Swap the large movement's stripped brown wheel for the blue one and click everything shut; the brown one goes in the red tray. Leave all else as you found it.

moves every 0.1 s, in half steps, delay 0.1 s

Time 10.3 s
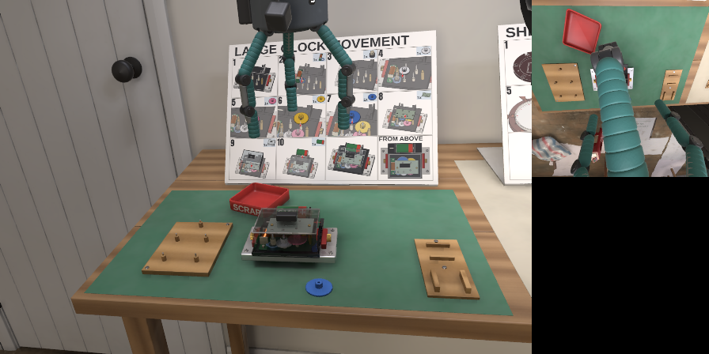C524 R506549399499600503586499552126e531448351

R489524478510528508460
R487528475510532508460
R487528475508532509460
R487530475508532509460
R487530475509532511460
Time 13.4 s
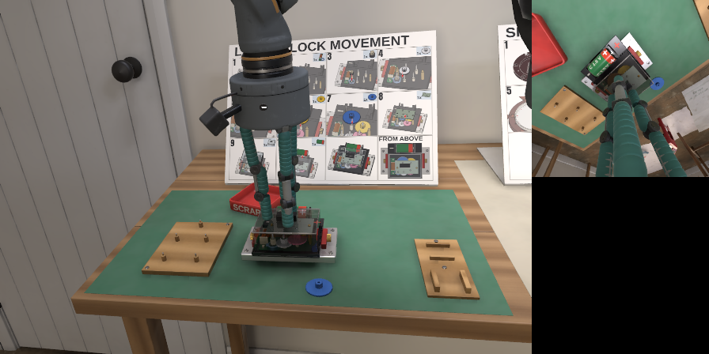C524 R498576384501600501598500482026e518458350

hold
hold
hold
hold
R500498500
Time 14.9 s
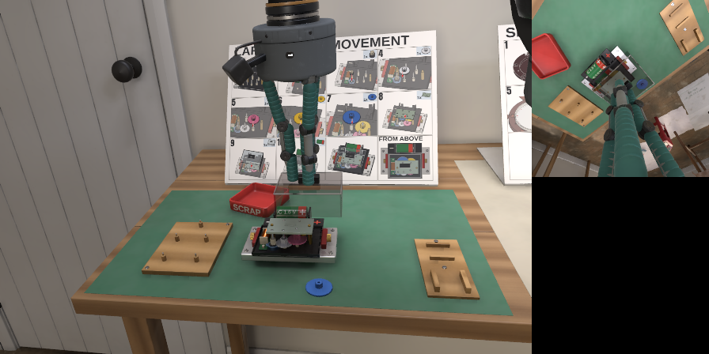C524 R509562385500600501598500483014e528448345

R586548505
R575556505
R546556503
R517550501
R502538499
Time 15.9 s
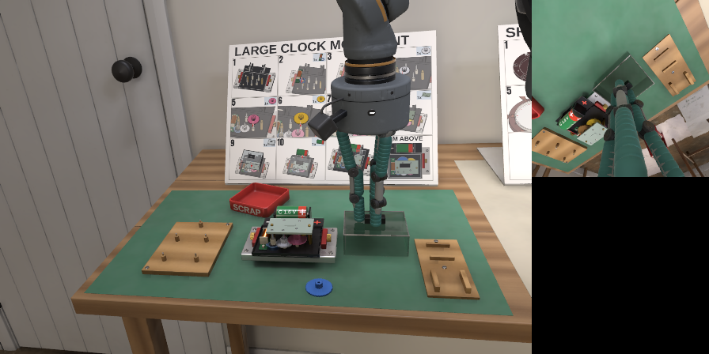C524 R531581387501600501598500482014e537456358

R500500500500500500540
R500498500500500500540
R500498500500500500540
R500498500500500500540
R500496500
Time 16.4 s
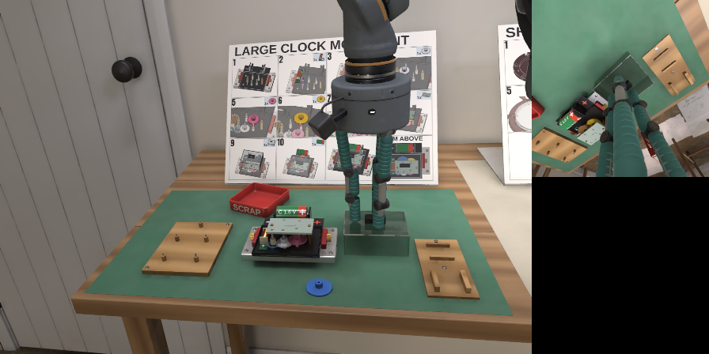C524 R531581387501600501598499482032e537456358

R496482500505500501500
R489470497511500503500
R468470493522500506500
R443478490528500509500
R418484488524500509500
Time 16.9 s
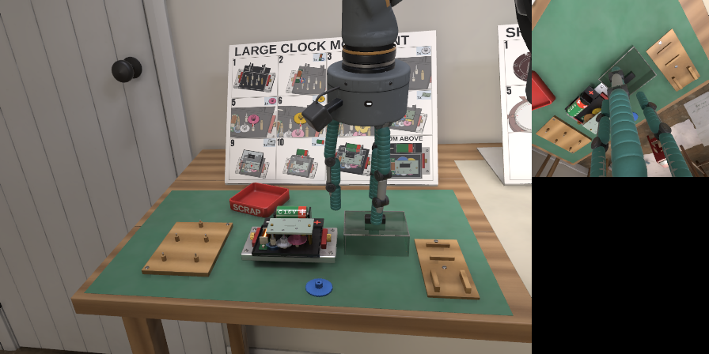C524 R526576386497599512598505483060e536451351

R405490489513498506500
R405498493493498500500
R414504495475500494500
R436512501472500491500
R459518501476500491500
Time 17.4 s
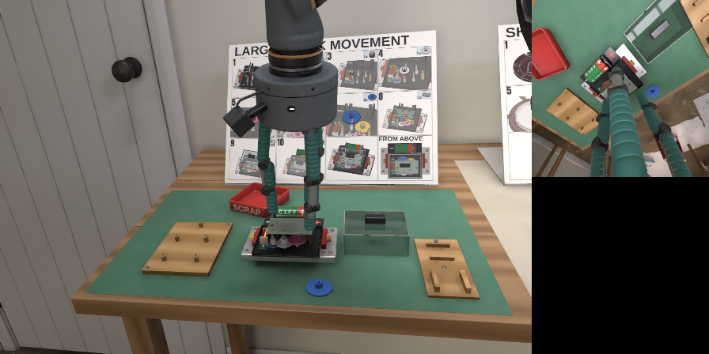C524 R502574383497599510598505483060e522453344

R480522498485500495500
R494522497
R500514500
hold
hold
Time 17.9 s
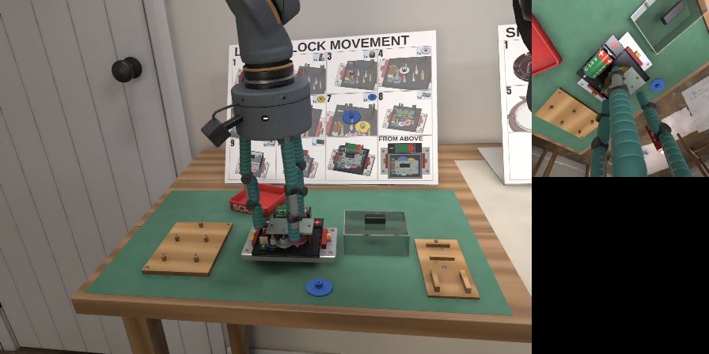C524 R498579383501600501598499483060e517460350

hold
R502500499500500500460
R502500499500500500460
R500500500500500500460
R500500500500500500460
R500500500500500500460
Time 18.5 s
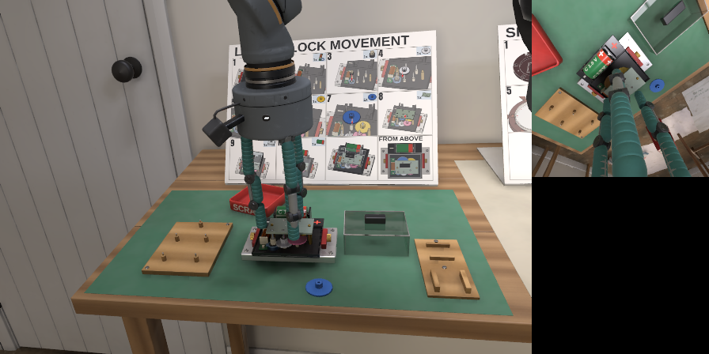C524 R499579383501600501598500482049e517460350

R500500500500500500490
R500500500500500500490
R500500500500500500490
R500498500
R500486500
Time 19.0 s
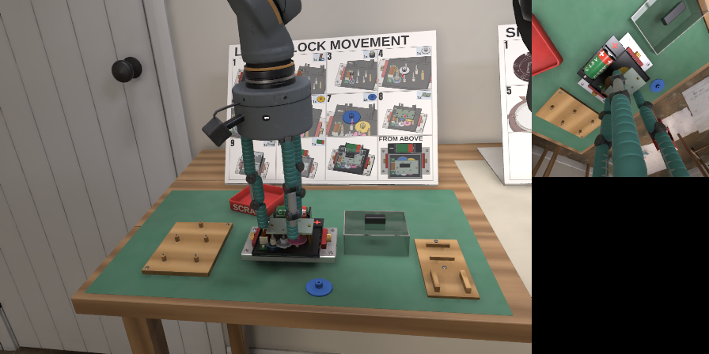C524 R498579383501600501598500483047e517460350

R500468500
R504446502
R511450510498500501500
R526480540
R545510571
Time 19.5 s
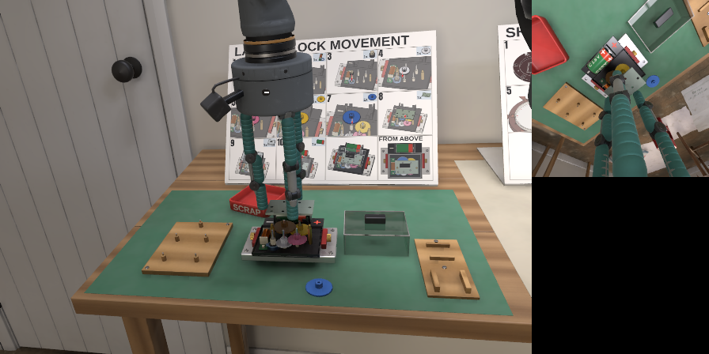C524 R499570384500600501598500482047e520455347

R555532586
R556542587
R555550586
R551554579
R535554556
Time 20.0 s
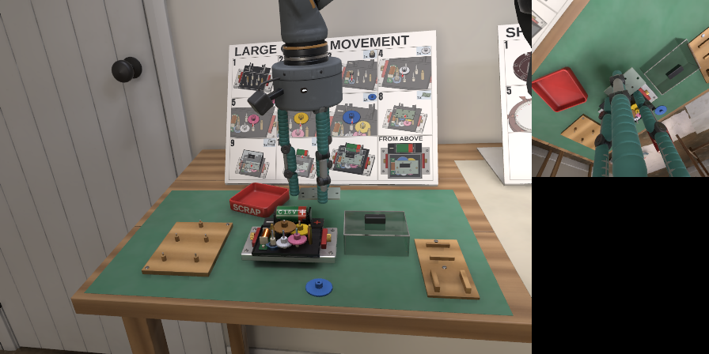C524 R513578406500600499598499483047e529465365

R517550529
R503540510
R498530501
R500516500
hold
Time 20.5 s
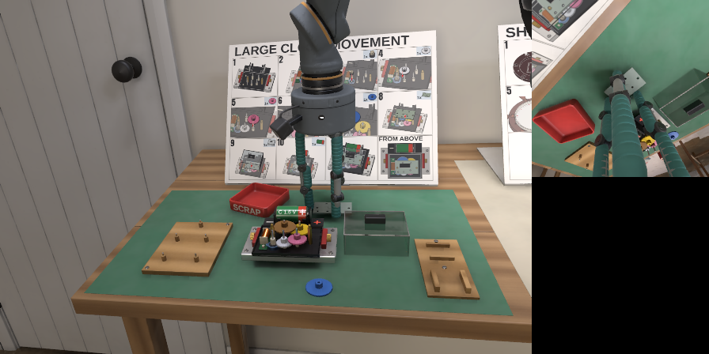C524 R518590414500600500598500483047e531476373

hold
hold
R499500498500500500510
R499500498500500500507
hold
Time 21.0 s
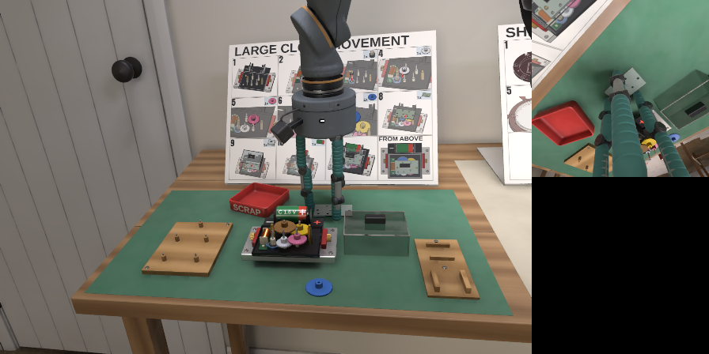C524 R518591413500600500598500483048e531476373

hold
R500498500
R496482498503500501500
R491464489505500501500
R478448467511500503500
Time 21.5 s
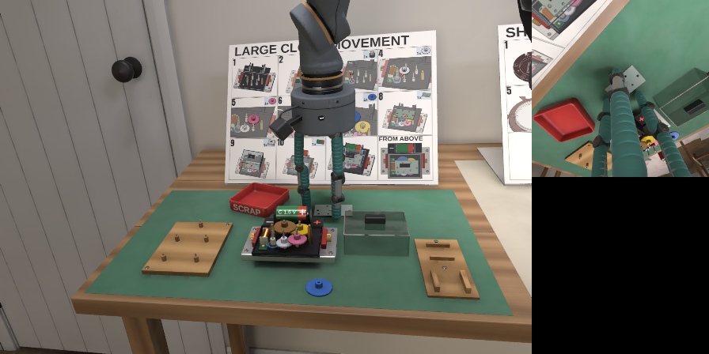C524 R517590413500600501598500483054e531474372

R463442445516500507500
R453442432518500508500
R451446429518502508500
R447454427517500509500
R448464428517500509500
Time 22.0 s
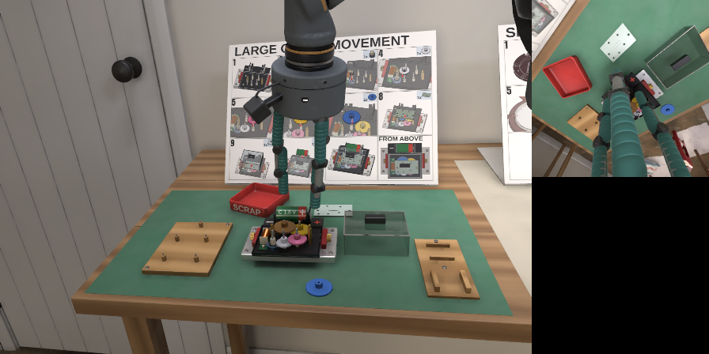C524 R507573397492598518598511483054e527456352

R461490442513500506500
R475512461508500505500
R488514484504500502500
hold
R499500498
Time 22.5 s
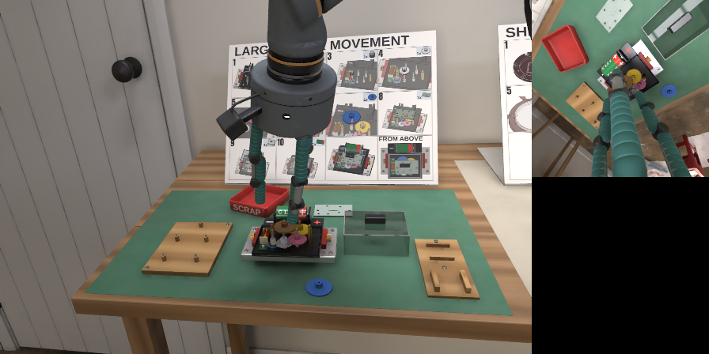C524 R499572386487595527597517484054e522451338

hold
R500502500498500501466
R499506503492500498500
R499510503484500493500
R498518504477498488500
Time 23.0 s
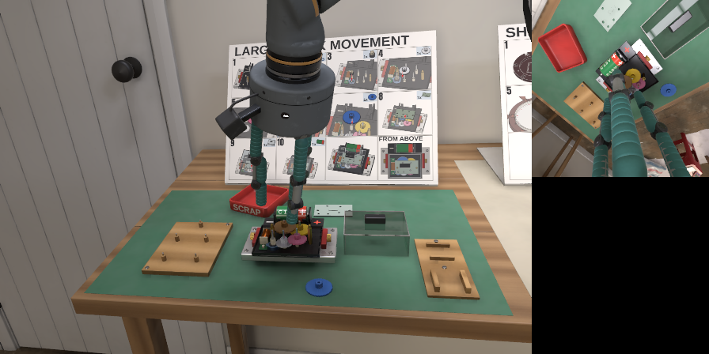C524 R499573386489597523597515484046e522452339

R498522504471498487500
R499522505471500487500
R499520503478500490500
R499522498488500495500
R499524498
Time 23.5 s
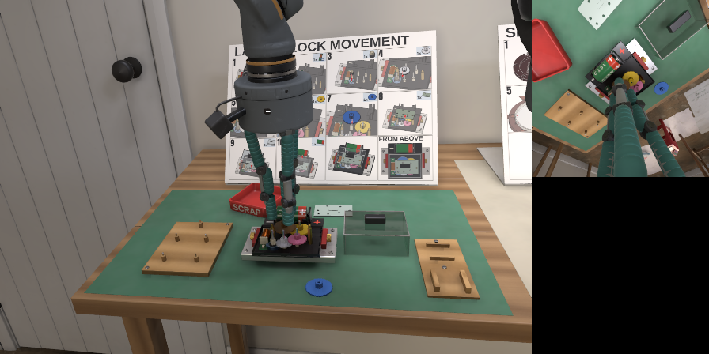C524 R499578387499600502598501483020e518460351

hold
R500504500
R500500500
hold
R500500500500500500480
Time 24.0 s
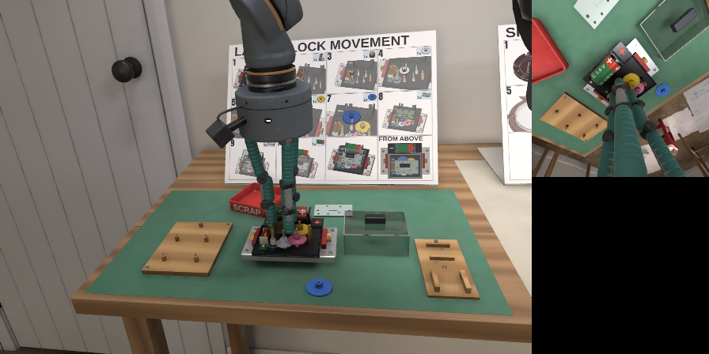C524 R498581387500600500598500483020e518463353

hold
hold
hold
hold
hold
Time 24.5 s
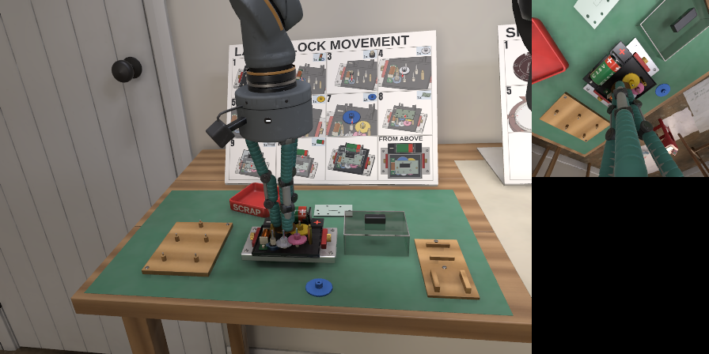C524 R498581387500600500598500483009e518463353

hold
hold
R500496500
R500478500
R500458504
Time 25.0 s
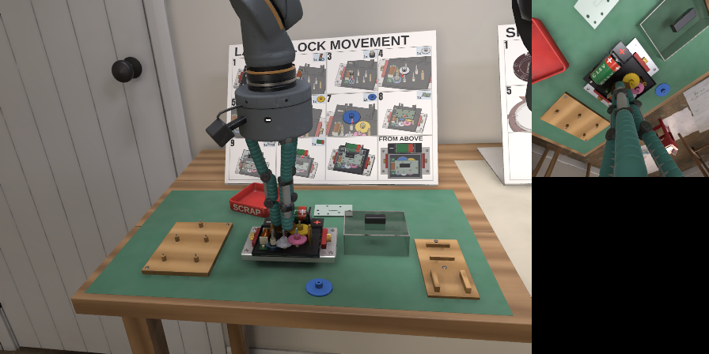C524 R498580387500600500598500483008e518462353

R495456526506500503500
R487466557514500508500
R479484587519500509500
R474498606523500512500
R473514611526500513500
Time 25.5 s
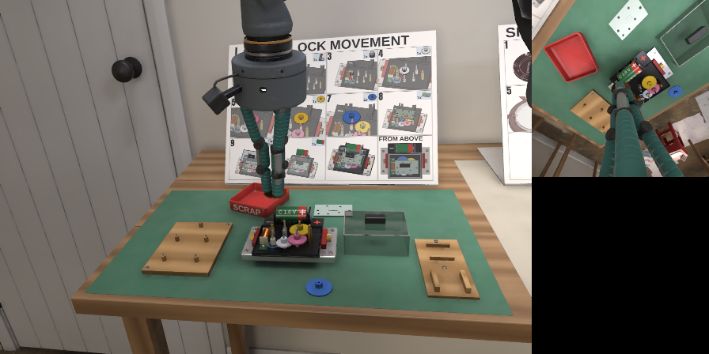C524 R495572401494599511598508483008e520459352

R474524609528500511500
R478534588525500511500
R485538560519500509500
R493528532513500506500
hold
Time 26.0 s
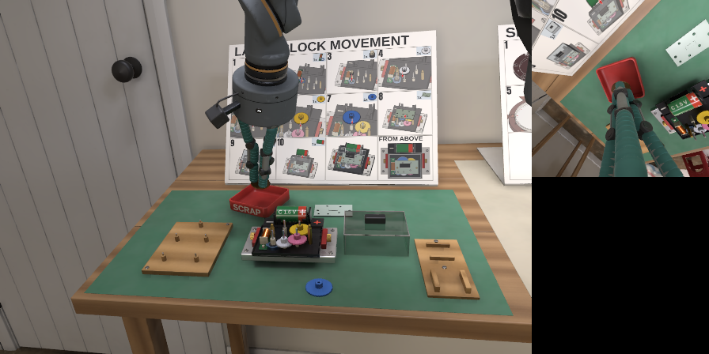C524 R489580423485594530597519486008e520470361

hold
hold
R498506501494500497500
R495514503484500493500
R493520504475500489500
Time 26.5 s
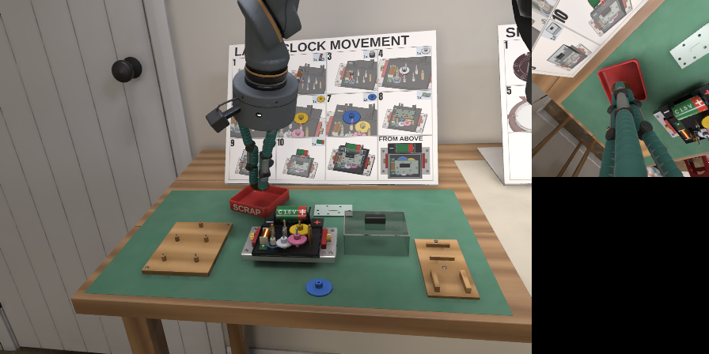C524 R489581424486595528597518485008e519472362

R491524505470500488500
R493524504471500487500
R495524503474500487500
R496520500482500492500
R498520501489502497500
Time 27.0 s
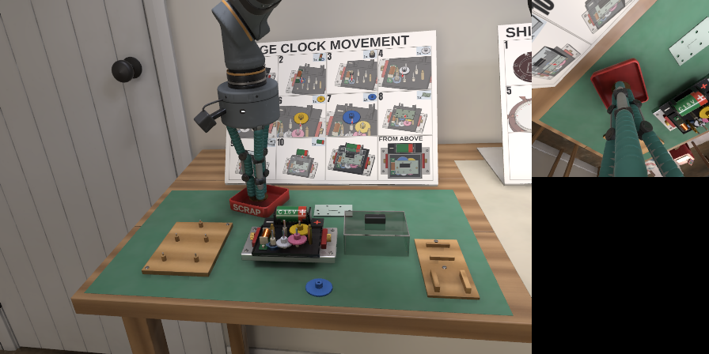C524 R487587424499600503599501483008e518491374

R500514500
R500508500
R498500501
hold
R500500500500500500514
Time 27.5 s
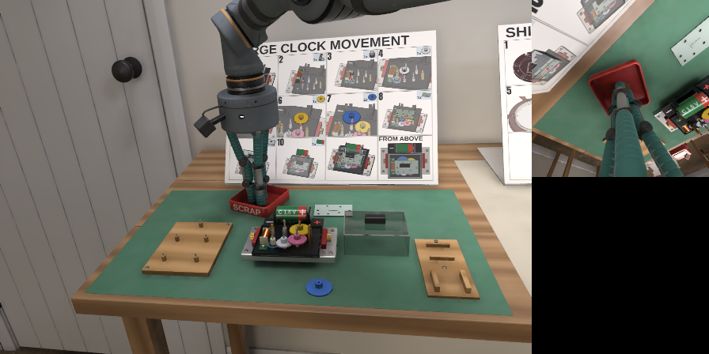C524 R487590424500600501598501482008e519501376

hold
hold
hold
hold
R500486500
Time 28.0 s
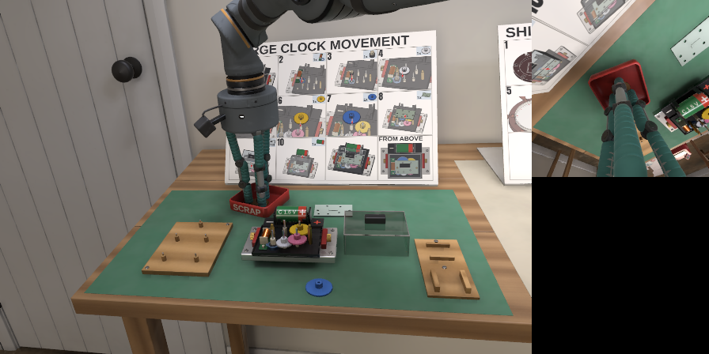C524 R487590424500600501598501482022e519501376

R500466500
R502448492
R507440477505500501500
R512440465508500502500
R519450445508500502500e497396437
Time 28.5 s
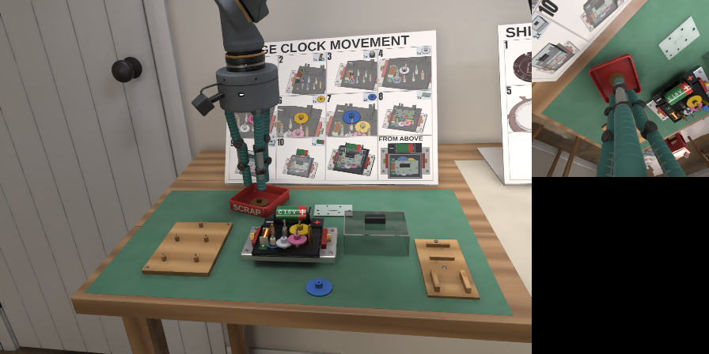C524 R488578422498600503598502482022e518487373

R527468428506500503500e503408426
R533482411506500503500e509414420
R538492403508500502500
R539502400508500502500
R539508400508500502500
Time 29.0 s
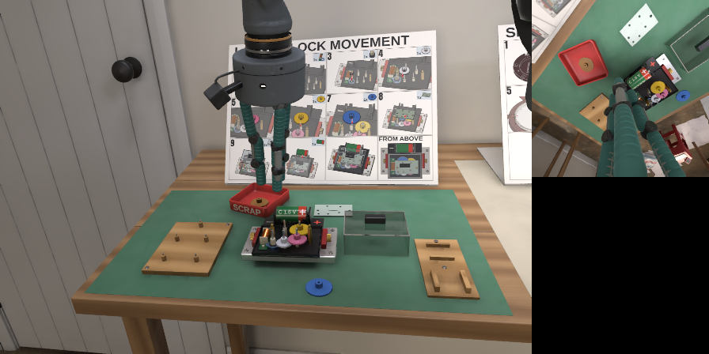C524 R496571401494599512598509483022e520462354

R537514401508498502500
R535520402509498504500
R535524405509500504500e508478463
R535526410508500502500e500480488
R531530423504500500500
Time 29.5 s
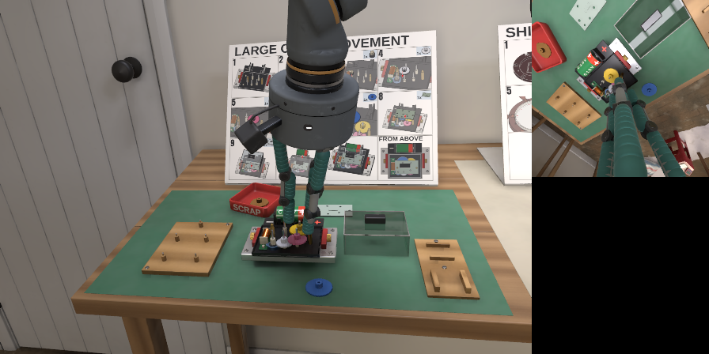C524 R506576375490597523598514484022e524451337

R525534436495500499500
R517528455491500496500e497514499
R508514482
R502504496
hold
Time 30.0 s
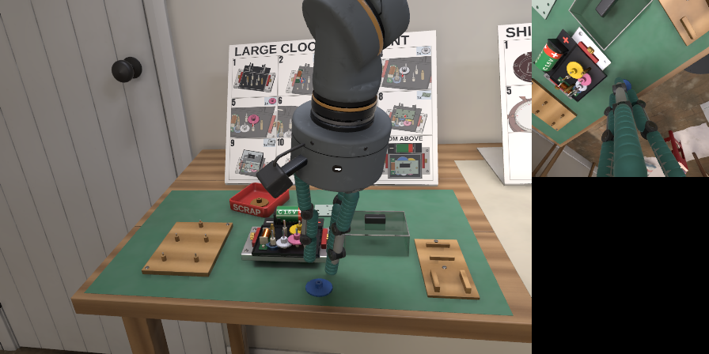C524 R511582363490597521598513484022e523452337

hold
R494510497491500496500
R491518496483500494500
R490524499479500492500
R491526501479500492500e477520560
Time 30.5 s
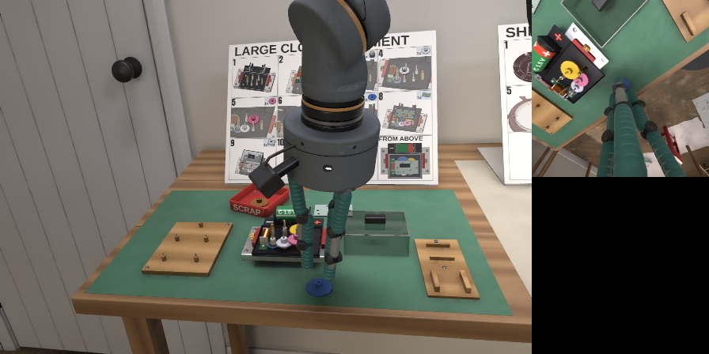C524 R510584363494599512598508483022e522453340

R491526496482500492500e477520560
R495526496487500494500e483524542
R498522497494500497500
R499510498
hold
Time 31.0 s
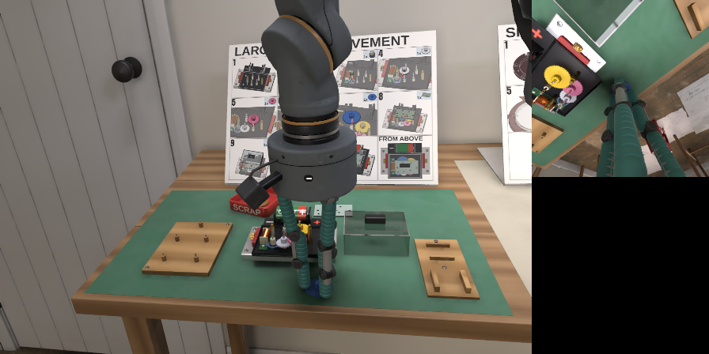C524 R509591362500600500598500482022e516459351

hold
hold
R500500500500500500478
hold
hold
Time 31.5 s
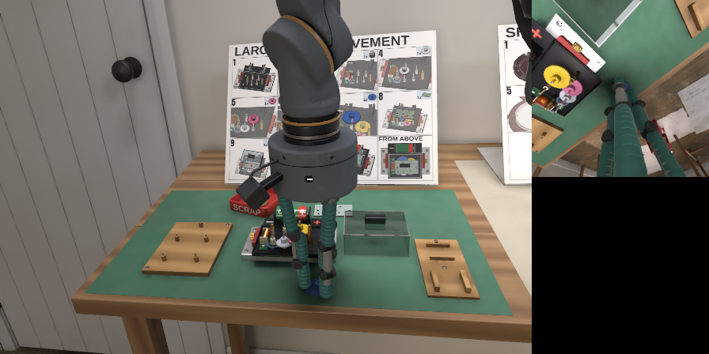C524 R509591362500600500598500482020e516459351

hold
hold
hold
hold
hold
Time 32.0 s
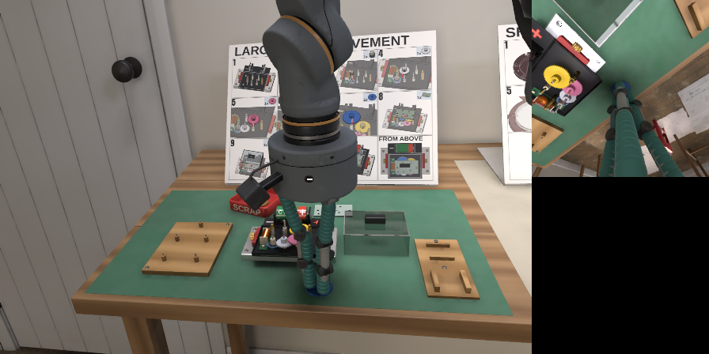C524 R509591362500600500598500482008e516459351

R500494500
R500472500
R496450509
R487434533
R477432560
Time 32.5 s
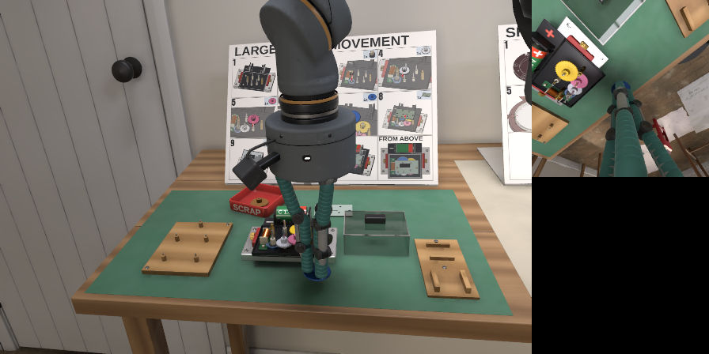C524 R508583364500600501598501482008e519455348

R469442581
R466456588
R467476582
R475498564
R486516536
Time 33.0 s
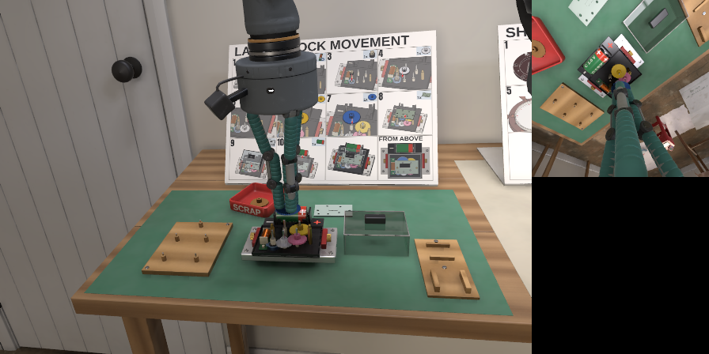C524 R500571384500600500598500482008e522453350

R494522510
R498522501
R502516499
R500508500
hold
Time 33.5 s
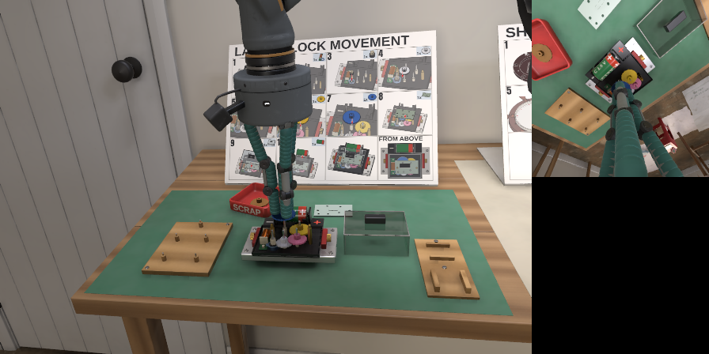C524 R499576387500600500598500482008e520457355

hold
R500502500
R500506500
R500510500
R500512500
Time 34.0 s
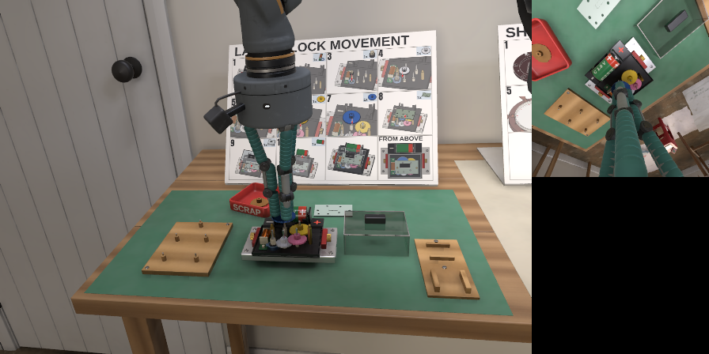C524 R499577387500600500598500482008e520458355

R500520500
R500526500
R500518500
hold
hold
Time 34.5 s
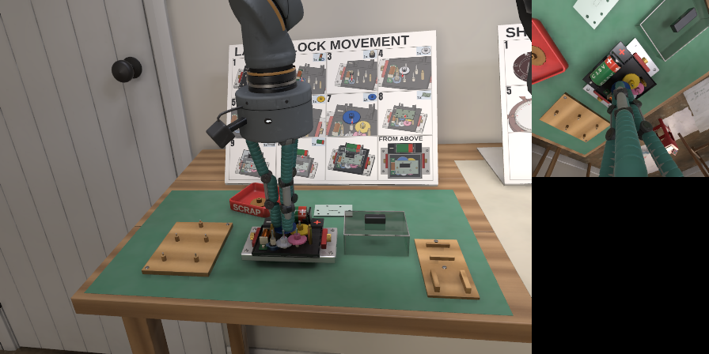C524 R499581387500600500598501482008e519461357

R500502500500500500512
hold
hold
hold
hold
hold
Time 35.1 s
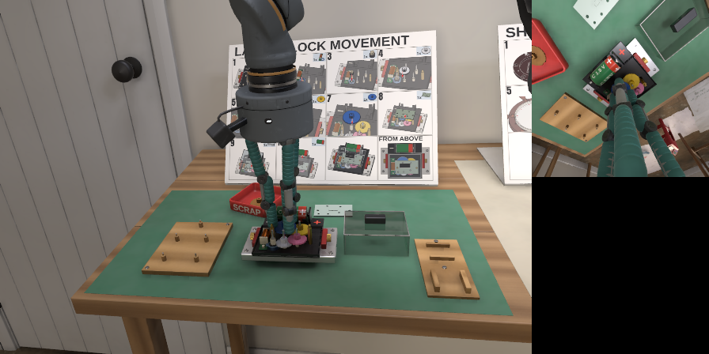C524 R499581387500600500598501482020e519461357

R500490500
R500472500
R508460509505500501500
R523460528512500505500
R541476550518500508500
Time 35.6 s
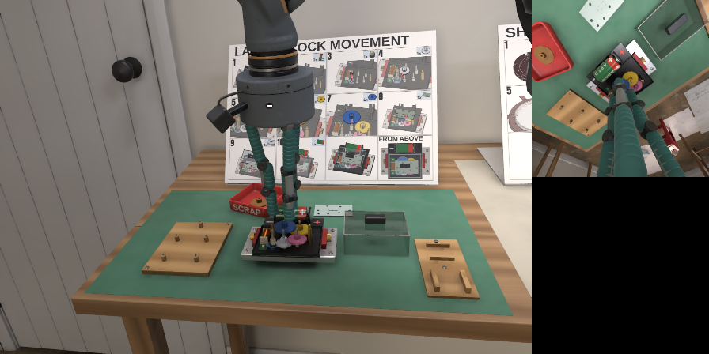C524 R500575388499600503598502483020e521457354

R555496570524500509500
R562514577528500509500
R562528577530500508500
R552536564527500507500
R537542548523500507500
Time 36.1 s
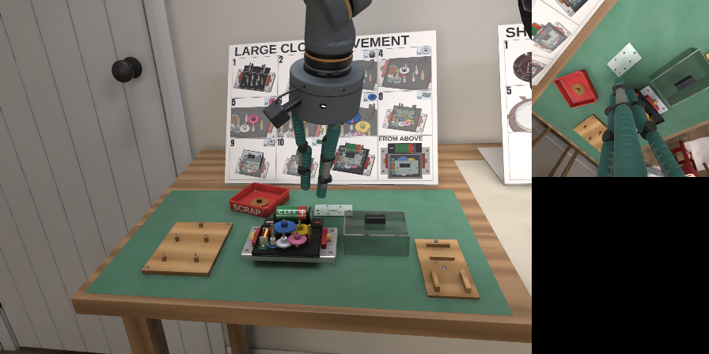C524 R514577407490596527598514485020e532455359

R522534529516500504500
R509518511
hold
hold
hold
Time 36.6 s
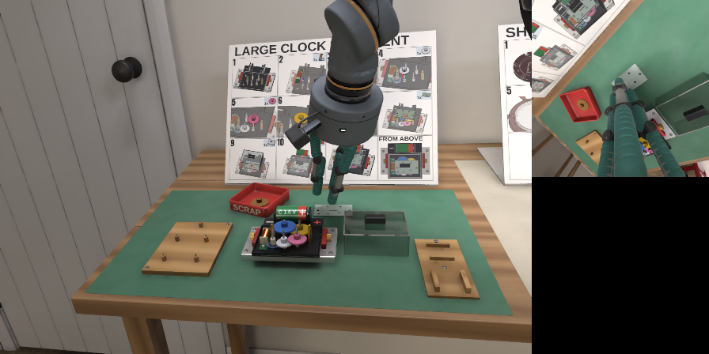C524 R518583412488593536597518486020e535460365

R501506502494500497540
R499510503485500495500
R499516503476500491500
R500520504469500491500
R499524505466498490500
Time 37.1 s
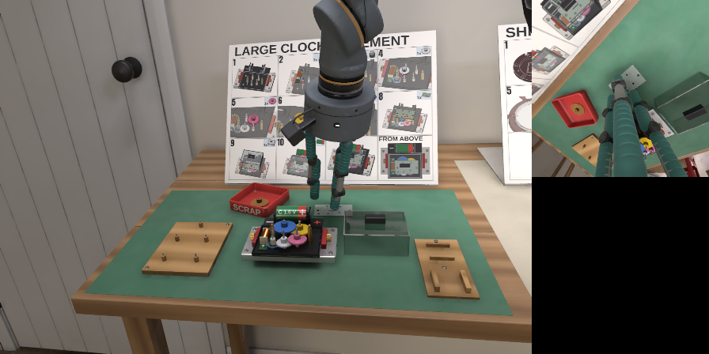C524 R518586413493597523598511484036e534462367

R500524504466500490500
R500520500474500492500
R499516498486500496500
R500510500495500499500
hold
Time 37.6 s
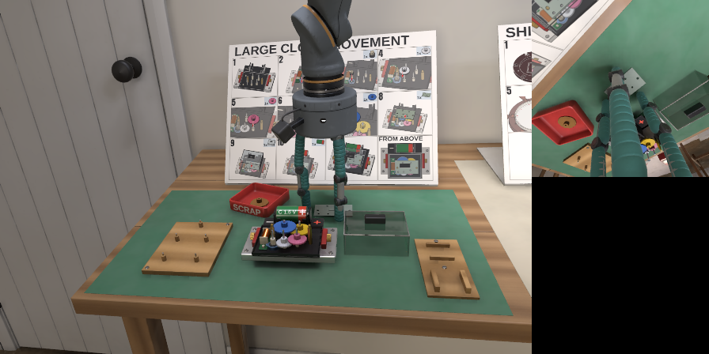C524 R518591413500600501599500483060e533473376

hold
hold
hold
R500500500500500500460
R500500500500500500460
R500500500500500500460
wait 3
